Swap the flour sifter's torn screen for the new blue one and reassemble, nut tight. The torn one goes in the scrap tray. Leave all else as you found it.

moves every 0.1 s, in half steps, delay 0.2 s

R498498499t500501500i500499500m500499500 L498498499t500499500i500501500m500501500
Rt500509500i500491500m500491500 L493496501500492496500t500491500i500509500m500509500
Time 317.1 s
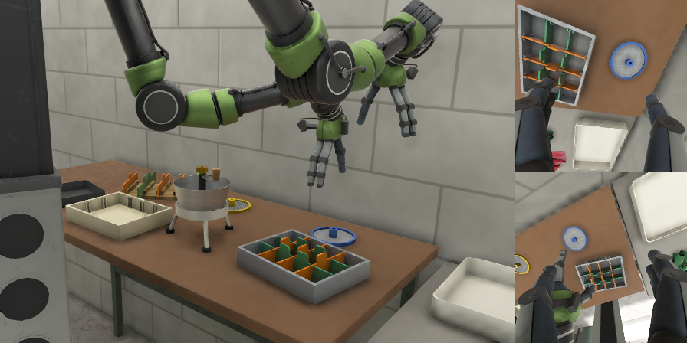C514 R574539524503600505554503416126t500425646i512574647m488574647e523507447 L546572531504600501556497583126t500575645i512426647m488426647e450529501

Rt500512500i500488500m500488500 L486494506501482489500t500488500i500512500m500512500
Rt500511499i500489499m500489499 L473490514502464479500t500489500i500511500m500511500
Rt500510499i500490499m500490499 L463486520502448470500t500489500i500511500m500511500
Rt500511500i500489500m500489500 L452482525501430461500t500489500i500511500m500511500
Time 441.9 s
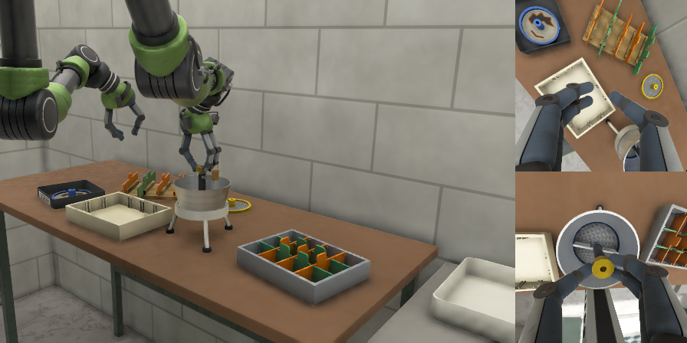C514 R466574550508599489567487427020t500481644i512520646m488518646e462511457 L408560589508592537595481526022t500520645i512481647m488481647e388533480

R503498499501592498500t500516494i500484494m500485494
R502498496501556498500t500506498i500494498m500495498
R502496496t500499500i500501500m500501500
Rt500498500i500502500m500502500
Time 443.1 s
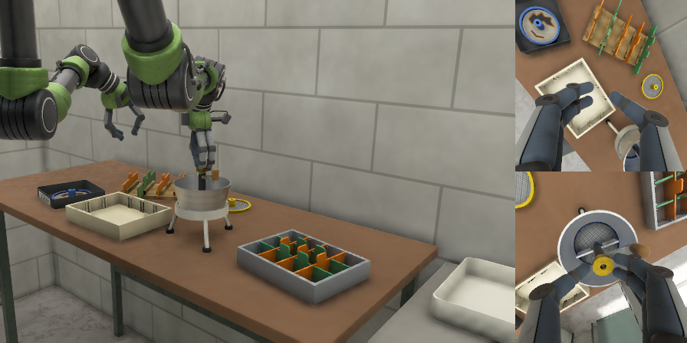C514 R466573550508599489561487422032t500476644i512525646m488525647e461511457 L408560589508592537595481526022t500520645i512481647m488481647e388533480

R497498492499362502500
R500498491499362502500
R500498491499362502500
R500498491500364500500
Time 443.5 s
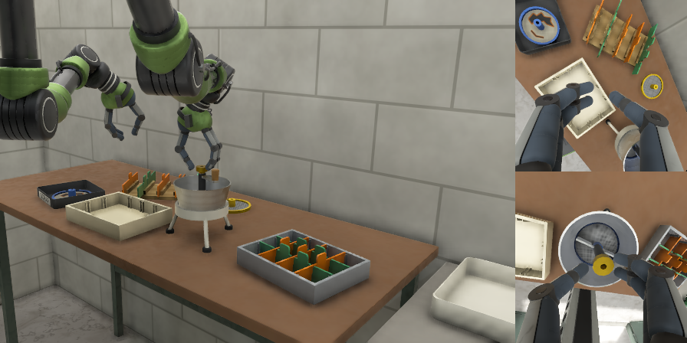C514 R465572550513599499599487493036t500473645i512526647m488526647e463504465 L408560589508592537595481526022t500520645i512481647m488481647e388533480

R500496491500364500500
R502496492500362500500
R504496493500362500500
R504498493498362499500
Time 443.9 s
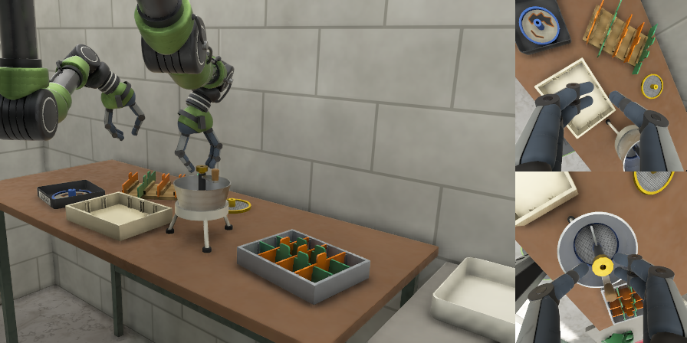C514 R466572549508599510564487576036t500473645i512526647m488526647e463495472 L408560589508592537595481526022t500520645i512481647m488481647e388533480

R505498494498362499500
R504496495500362500500
R504496495500362500500
R504498495501364498500
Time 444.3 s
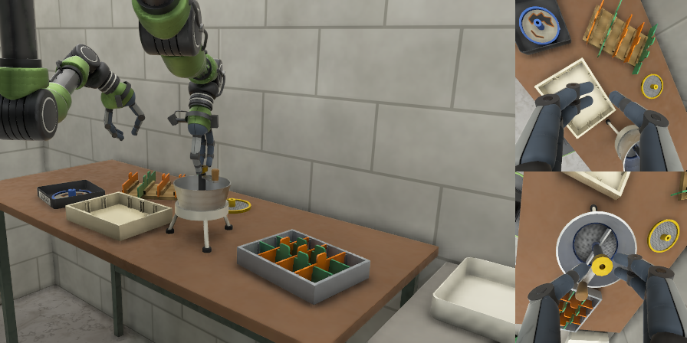C514 R467572549498599513486487598036t500473645i512526647m488526647e459491476 L408560589508592537595481526022t500520645i512481647m488481647e388533480

R504498497499362497500
R503498499501362498500
R504498502501362498500
R502500501501362498500
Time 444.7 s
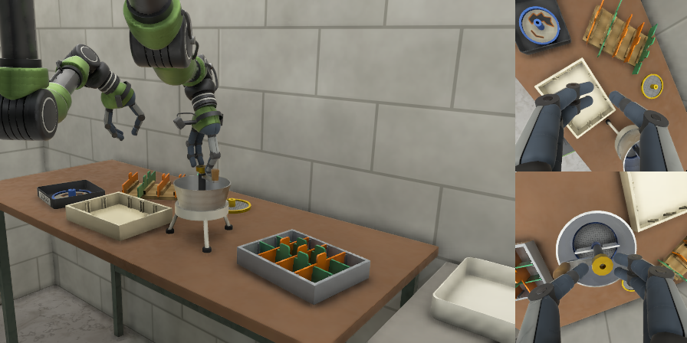C514 R467572549490599509424487564036t500473645i512526647m488526647e456499469 L408560589508592537595481526022t500520645i512481647m488481647e388533480

R501498503501362498500
R499498502501362498500
R497498501501364498500
R496498500500364500500
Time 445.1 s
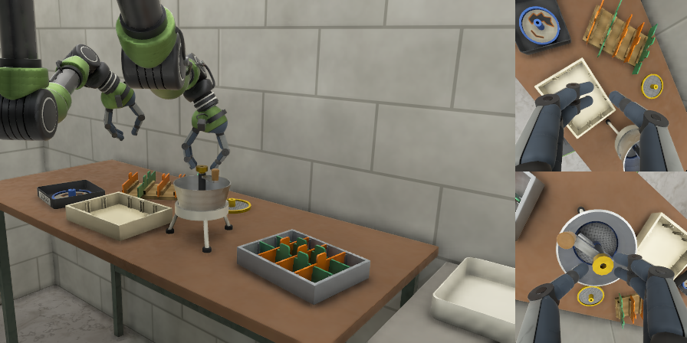C514 R467572550487599498402486486036t500473645i512526647m488526647e455508461 L408560589508592537595481526022t500520645i512481647m488481647e388533480

R496498500500366500500
R496498498500384500500
R497500496502408501500
R498500495502444501500
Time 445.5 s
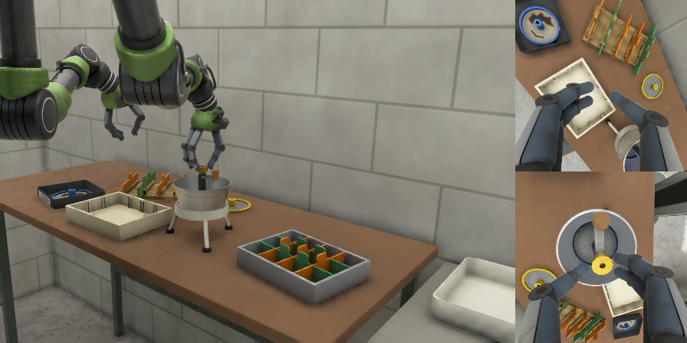C514 R467572550493599488450486414036t500473645i512526647m488526647e457513456 L408560589508592537595481526022t500520645i512481647m488481647e388533480

hold
R500498496500492500500
hold
hold
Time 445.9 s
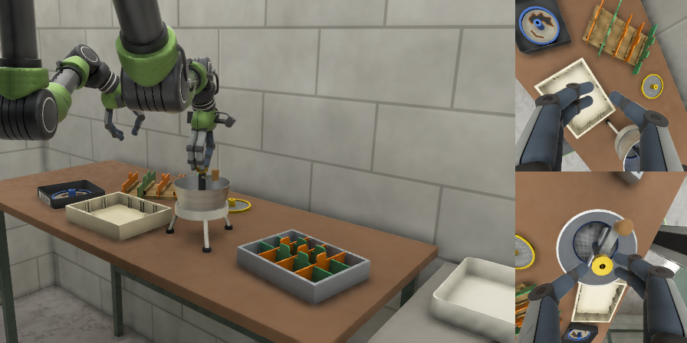C514 R467572550496599487473487405036t500473645i512526647m488526647e458514454 L408560589508592537595481526022t500520645i512481647m488481647e388533480

R502504496497500501500t500504500i500496500m500496500
R502508496i500495500m500495500
R500506496497500501500t500504500i500495500m500495500
R499504497498506499500t500504500i500495500m500495500
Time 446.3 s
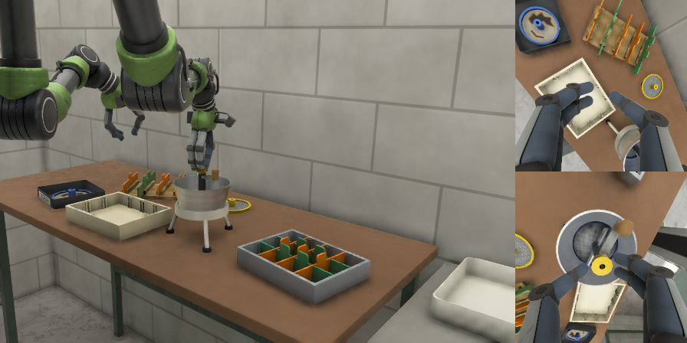C514 R467573550496599486473485405032t500475645i512524647m488524647e458513455 L408560589508592537595481526022t500520645i512481647m488481647e388533480

R501500498500526500500t500499500i500499500m500499500
R503502499500554500500t500508497i500494498m500493498
R504500497503588499500t500517493i500488495m500486495
R504498497501616498500t500514495m500488496
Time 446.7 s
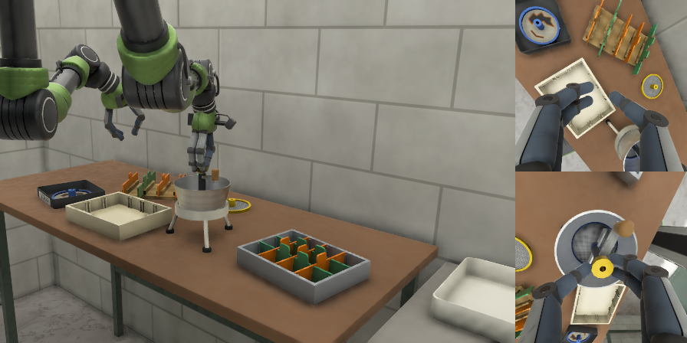C514 R467574550494599485465484408026t500478645i512520647m488521647e458513456 L408560589508592537595481526022t500520645i512481647m488481647e388533480

R504498495501630498500t500514495i500488496m500487495
R504498495501636498500t500517493i500486495m500484494
R504498493501638498500t500520491i500483494m500482493
R502496492501638498500t500522489i500481492m500479491
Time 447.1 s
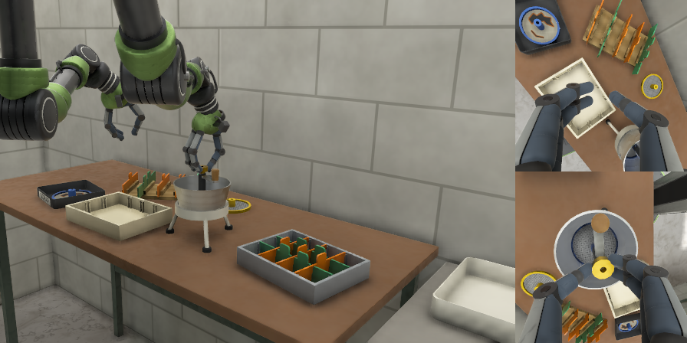C514 R467574550487599492415484450021t500481644i512519645m488520646e456509460 L408560589508592537595481526022t500520645i512481647m488481647e388533480

R500496491500638500500t500525487i500479491m500477490
R500496491498638499500t500526487i500477491m500476490
R497496492498638499500i500477490m500476489
R497496492498638499500t500526486m500475489
